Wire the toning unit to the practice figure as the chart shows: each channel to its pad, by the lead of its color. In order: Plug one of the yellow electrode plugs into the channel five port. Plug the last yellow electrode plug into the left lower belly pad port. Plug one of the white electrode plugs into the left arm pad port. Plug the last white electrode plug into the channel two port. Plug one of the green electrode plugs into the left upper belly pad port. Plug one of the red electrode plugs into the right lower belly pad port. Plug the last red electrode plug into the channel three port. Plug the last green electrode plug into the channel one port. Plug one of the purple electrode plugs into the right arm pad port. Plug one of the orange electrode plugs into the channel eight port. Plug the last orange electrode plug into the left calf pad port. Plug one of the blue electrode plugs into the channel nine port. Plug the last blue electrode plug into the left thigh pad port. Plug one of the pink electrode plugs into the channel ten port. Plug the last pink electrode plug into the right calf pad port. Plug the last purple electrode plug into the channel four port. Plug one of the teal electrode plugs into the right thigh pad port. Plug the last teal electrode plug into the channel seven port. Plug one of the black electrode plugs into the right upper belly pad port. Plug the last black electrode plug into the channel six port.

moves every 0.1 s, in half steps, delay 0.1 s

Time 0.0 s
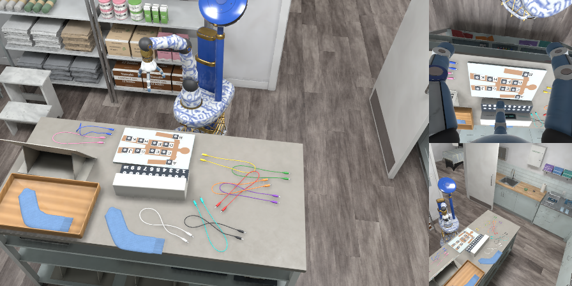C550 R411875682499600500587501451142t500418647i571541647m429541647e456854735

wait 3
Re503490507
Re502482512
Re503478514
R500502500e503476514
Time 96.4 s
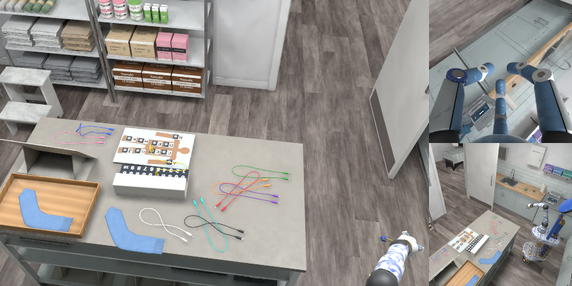C550 R728896439560569541559428536024t500480647i518510647m482510647e642810363

B500532456
B500527461
B500524466
B500520472
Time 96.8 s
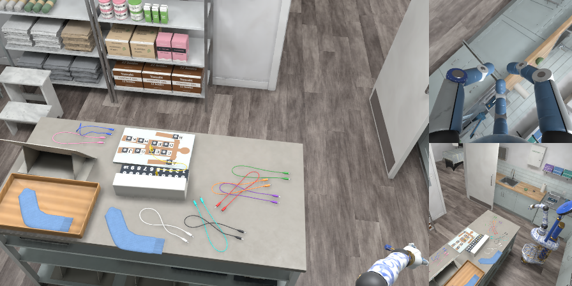C550 R729896425565569533563428528024t500480647i518510647m482510647e634810362

B500516478
B500512484
B500507490
B500503496
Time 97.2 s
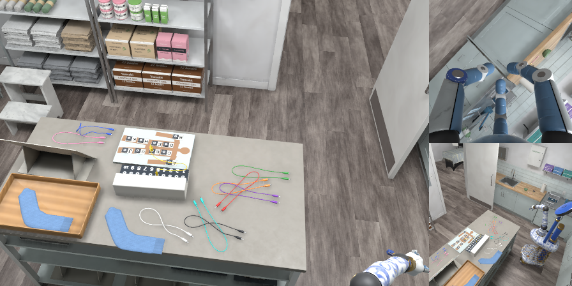C550 R729896419567569528565428524024t500480647i518510647m482510647e631810361

B501504499
B501509500
B502515500
B504521500
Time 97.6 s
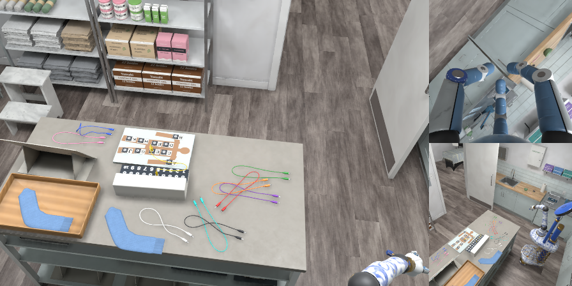C550 R726896419567569528565428524024t500480647i518510647m482510647e627810362

B505528500
B505534500
B506539500
B507544500
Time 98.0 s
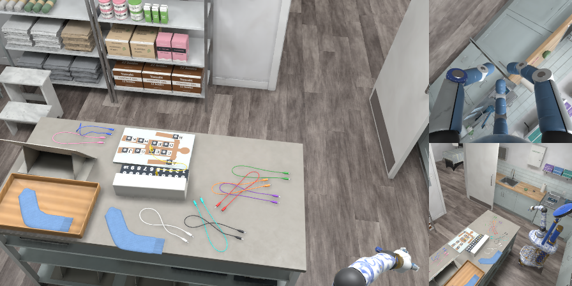C550 R713896423567569528565428524024t500480647i518510647m482510647e613810367

B508549500
B509553500
B509557500
B509559500
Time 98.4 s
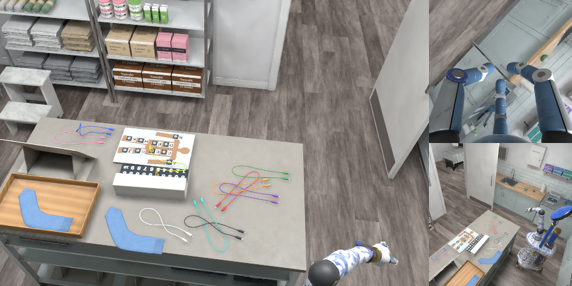C550 R692896430567569528565428524024t500480647i518510647m482510647e590810374

B510560500
B510561500
B510562500
B510562501
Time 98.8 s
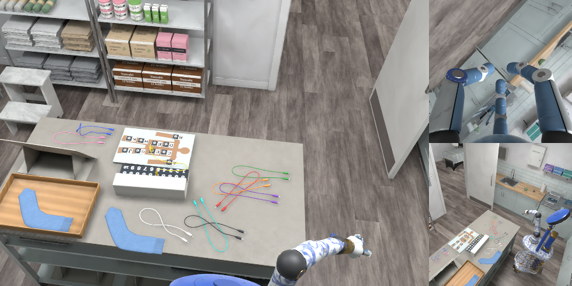C550 R666896438567569528565428524024t500480647i518510647m482510647e564810382

B509560500
B509558500
B509555500
B508552500
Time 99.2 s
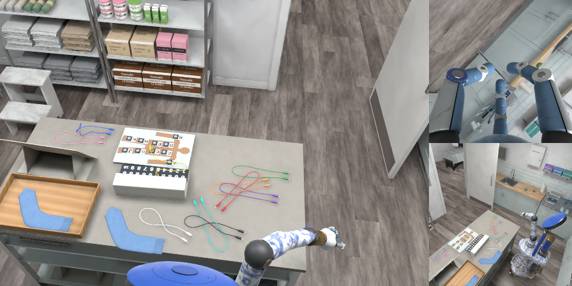C550 R640896446567569528565428524024t500480647i518510647m482510647e539810390

B508549500
B507544500
B506538500
B505533500
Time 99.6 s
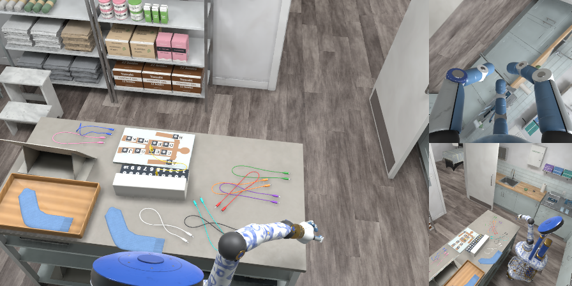C550 R619896453567569528565428524024t500480647i518510647m482510647e520810396

B504527500
B504520500
B503514500
B501508500
